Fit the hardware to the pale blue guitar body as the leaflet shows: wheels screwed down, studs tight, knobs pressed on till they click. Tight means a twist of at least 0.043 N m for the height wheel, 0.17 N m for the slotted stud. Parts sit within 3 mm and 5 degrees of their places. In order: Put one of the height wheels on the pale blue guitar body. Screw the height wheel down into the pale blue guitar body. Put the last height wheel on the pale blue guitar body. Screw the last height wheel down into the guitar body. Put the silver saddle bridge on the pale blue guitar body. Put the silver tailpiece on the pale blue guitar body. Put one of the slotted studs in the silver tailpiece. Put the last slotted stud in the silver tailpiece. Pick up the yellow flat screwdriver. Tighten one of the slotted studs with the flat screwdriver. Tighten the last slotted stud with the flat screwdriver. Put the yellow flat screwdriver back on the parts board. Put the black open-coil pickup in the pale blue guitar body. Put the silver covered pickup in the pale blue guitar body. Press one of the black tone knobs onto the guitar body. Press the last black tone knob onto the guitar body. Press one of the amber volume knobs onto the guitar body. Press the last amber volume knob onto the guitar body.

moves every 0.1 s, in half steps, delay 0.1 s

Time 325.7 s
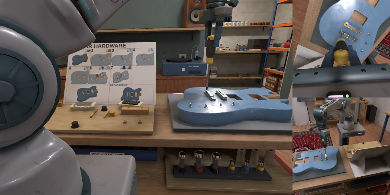C518 R565510420500600500540500408031e516459351

R504504499500614500500
R502504499500614500500e460462497
R502504499500612500500
R502504501500610500500
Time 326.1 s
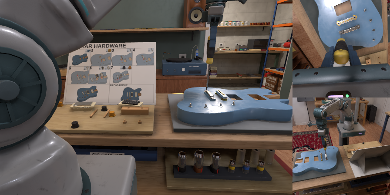C518 R564510419500600500461501408031e513458352

R501504502500612500500
R501504504500612500500
R501504504500612500500
R501504504500612500500
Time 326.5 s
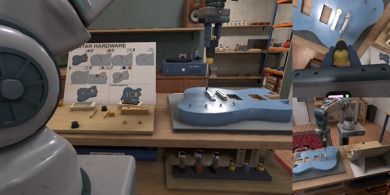C518 R564511419501600500406501465031e510457353

R502504506500604500500
R502500506500562500500
R504496505500516500500
R505494503500482500500
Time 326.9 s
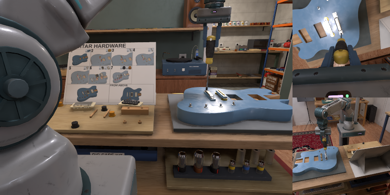C518 R563511419501600500405501531031e508458355

R507492502500460500500
R509496502500426500500
R509500504501398502500
R507500504501384502500
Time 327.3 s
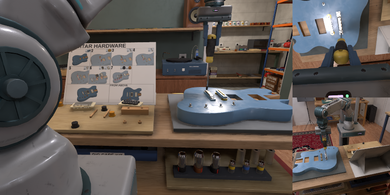C518 R563509419501600500400501502031e509457354

R509502504500382500500
R508502506500380500500
R508500508500380500500
R508500508501380502500
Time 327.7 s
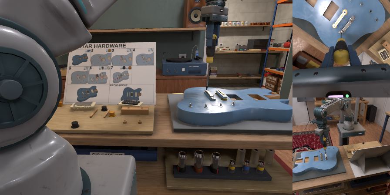C518 R564509419500600500433501426031e512458352

R507500509501380502500
R507502509500380500500
R505500509500382500500
R502500508500382500500
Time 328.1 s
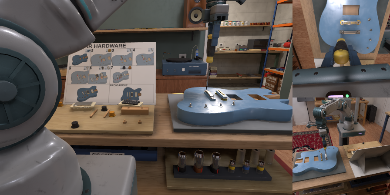C518 R565509420500600501514501401031e516459351

R504502507500380500500
R502502508500380500500
R502502508500388500500
R504502507498428501500
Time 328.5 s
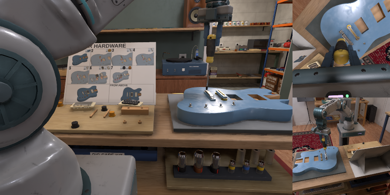C518 R564510421500600500585500447031e518460350

R504500505
R504502505500496500500
hold
hold
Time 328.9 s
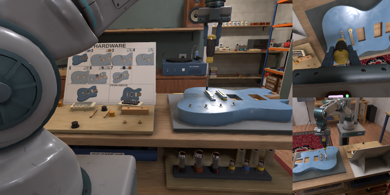C518 R564510421500600499597500476031e518461350

hold
R503502503
R503504503
R503508503
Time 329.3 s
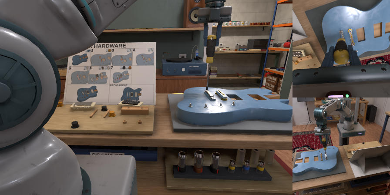C518 R564510421500600500597500476031e518460350

hold
hold
R507504502501544502500
R509504502501590502500
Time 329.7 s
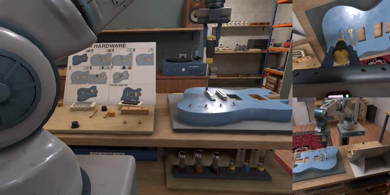C518 R564511421500600500597500476031e518460350

R507504502498610501500
R507504502498610501500
R506504500500612500500
R506504498500612500500
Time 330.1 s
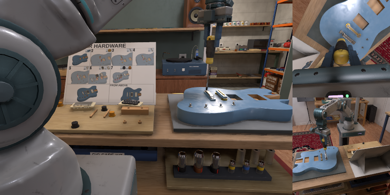C518 R565511421500600500558500418031e517460351

R504504499500612500500
R504504499500612500500
R502504499500612500500
R502504499500610500500
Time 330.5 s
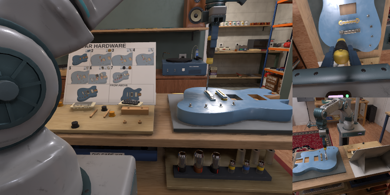C518 R564511420500600500480501402031e514458352

R501504502498610501500
R501504502501612502500
R501504502500612500500
R499504504500612500500e457470502
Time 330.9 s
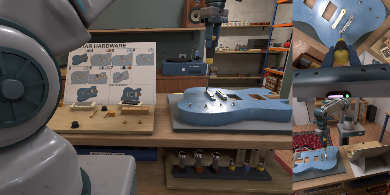C518 R564511419501600500415501447031e510457353

R499504504498610501500
R501504504501602502500
R503500503501562502500
R504496505500516500500
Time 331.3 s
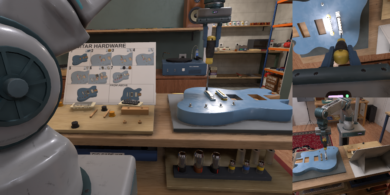C518 R563511419501600500403501523031e508457355

R505494505500482500500
R505492503500460500500
R507496502500428500500
R509500504500398500500
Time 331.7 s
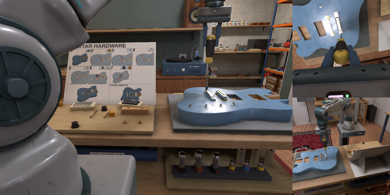C518 R563510419501600500402501518031e508457355

R509500504501382502500
R509500504501380502500
R508502506500382500500
R508502508500382500500
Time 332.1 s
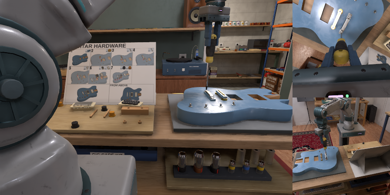C518 R564509419500600501419500442031e512457353

R508500508500380500500
R508500506501380502500
R504502507499380502500
R505500509500380500500
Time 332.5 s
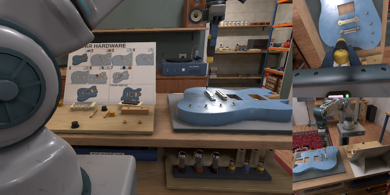C518 R565510420500600501492501400031e515458351

R505500511500380500500
R502500508500382500500
R502502508500382500500
R500502508500388500500
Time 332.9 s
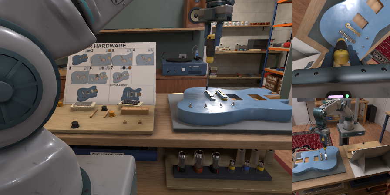C518 R565510421500600500571500430031e517460351

R504502505500428500500
R504502505500472500500
hold
hold
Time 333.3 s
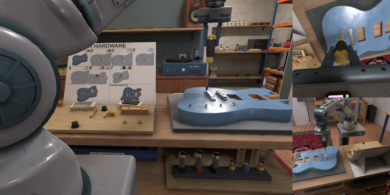C518 R564510421500600500597500476031e518460350

hold
R505502503
R505506503
R505508503
R505508503
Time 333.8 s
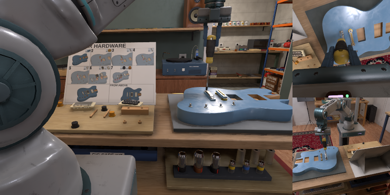C518 R564510421500600500597500476031e518460350

hold
hold
R505502505
R505498505
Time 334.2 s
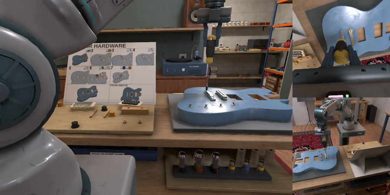C518 R564510421500600500597500476031e518459350

R505496503
hold
hold
hold
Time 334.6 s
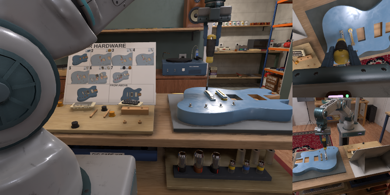C518 R564510421500600500597500476031e518460350

R505502505
R505504505
R504508505
R503510503
hold
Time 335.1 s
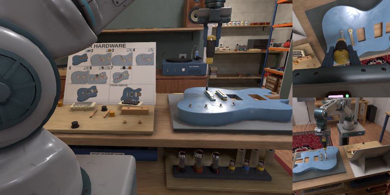C518 R564511421500600500597500476031e518460350

hold
R505504505
hold
R505504505499506502500
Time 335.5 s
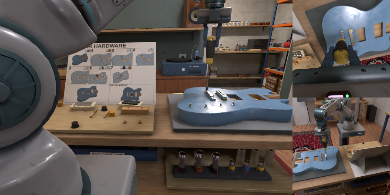C518 R564511421500600500597500476031e518459350

R507504502499544502500
R506504500500586500500
R506504500500608500500
R506504500498612501500
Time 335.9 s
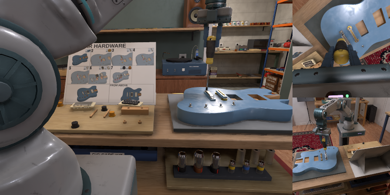C518 R564511421500600500579500439031e518459350

R506504500499610502500
R506504498498610501500
R504504499500612500500
R504504499500612500500
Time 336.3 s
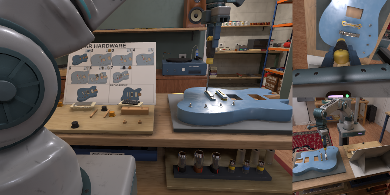C518 R565511420500600501511500401031e515459351

R502504499498612501500
R502504499498612501500
R500504500498610501500
R500504500500610500500
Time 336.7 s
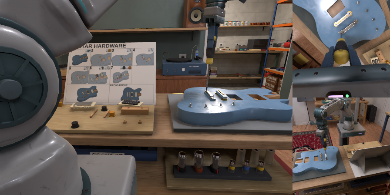C518 R564511419500600501435501424031e512458353

R499504502500612500500
R499504504498612501500
R499504504498612501500
R501504504500602500500
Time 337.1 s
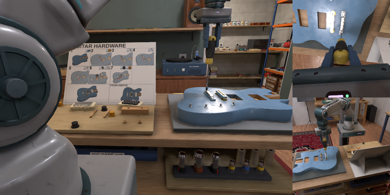C518 R563511419501600500400501495031e508457354

R501500504500562500500
R504496505498516501500
R505494505498482501500
R506494500501460502500
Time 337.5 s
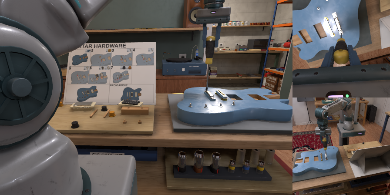C518 R563511419501600500404501529031e507458356

R506496500501426502500
R509500504500398500500
R510500506500384500500
R508500506501380502500
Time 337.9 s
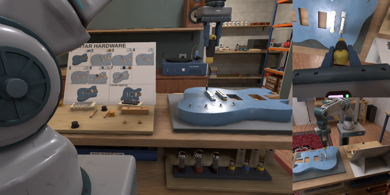C518 R564510419501600500404501471031e509457354

R510500506501380502500
R508502506500382500500
R508502506500382500500
R507500509500380500500
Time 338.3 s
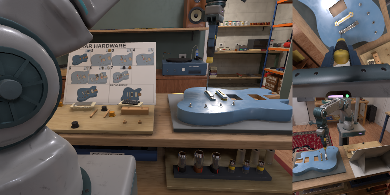C518 R564510419500600500460500408031e512458353

R507500509501380502500
R505502509501380502500
R504502507500380500500
R502502508500380500500
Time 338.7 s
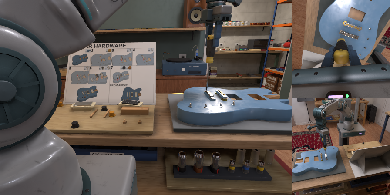C518 R565510420499600500545501411031e516459351

R502500508500380500500
R502502508500388500500
R502502508500430500500e484472488
R504502505500474500500e481470491
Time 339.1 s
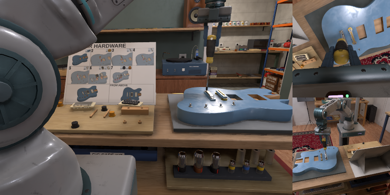C518 R564510421500600500596500471031e518460350

hold
hold
hold
hold
R505504503
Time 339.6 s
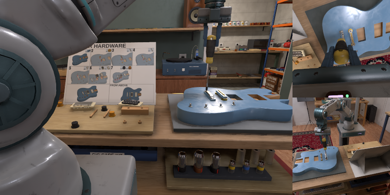C518 R564510421500600500597500476031e518460350

R505508503
R505508503
hold
R505504503498498501500
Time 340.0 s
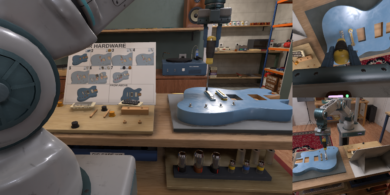C518 R564511421500600500597500476031e518460350

hold
hold
R505504503500540500500
R507504502500580500500
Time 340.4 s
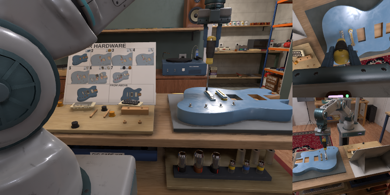C518 R564511421500600500597500474031e518460350

R507506502498598501500
R506506500498600501500
R506506500500600500500
R506506498500600500500
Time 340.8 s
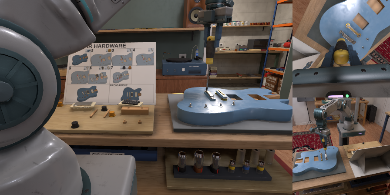C518 R565511420500600500557500418031e517459351

R504506501498600501500
R504506501498602501500
R504506499498600501500
R502506499500600500500
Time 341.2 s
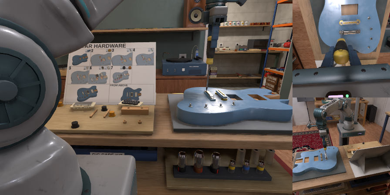C518 R565511420500600500488501401031e514458351

R502506499500600500500
R501506502498600501500
R501506502498600501500
R501506502498596501500
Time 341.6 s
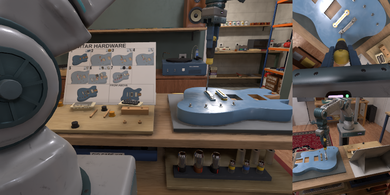C518 R564511419501600501426501433031e511457352

R501506502500572500500
R503506503498546501500
R503506503498532501500
R503506503498530501500
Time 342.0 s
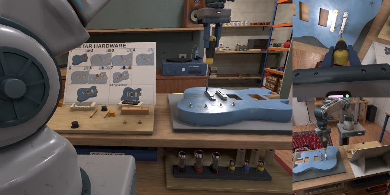C518 R563511419501600501404501473031e509457354

R503506503500530500500
R503506503498530501500
R504506505498530501500
R503506503498528501500
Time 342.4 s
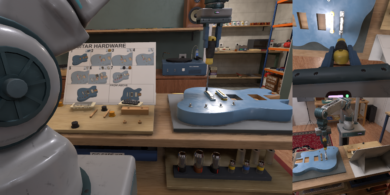C518 R563511419501600501400501494031e508457354

R503506503500522500500
R503506503500516500500
R505502503500494500500
hold
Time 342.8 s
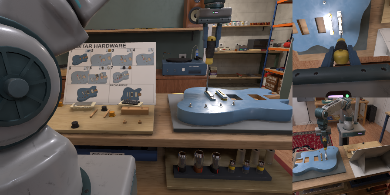C518 R563511419501600501400501506031e508457355

hold
hold
hold
R505502503498510501500
R505502503500520500500
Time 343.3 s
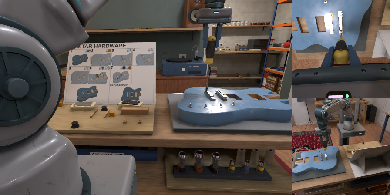C518 R563511419501600501400501501031e508457354

R503502503500524500500
R503502503500522500500
hold
hold
